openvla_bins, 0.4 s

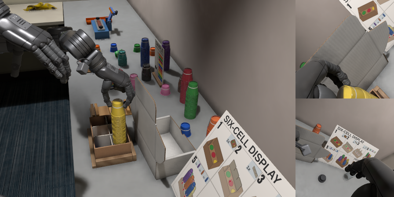R -241 -58 661, 0 84 54, 100 3 -4, 96, tips 15 -12 123, 21 106 124, 4 106 125, -13 107 122, -28 104 102. L -96 16 952, -2 84 54, -100 2 -5, 34, tips 15 -20 124, 23 -69 125, 6 -69 125, -10 -43 56, -22 -41 51. Base. Camera 745, 0 -84 -54

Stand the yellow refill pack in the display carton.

128 128 128 128 128 128 255 128 128 128 128 128 128 128 128 128 128 128 128 128 128 128 128 157 147 128 128 128 53 128 128 128 128 128 128 128 128 128 128 128 128 128 128 128 128 128 128
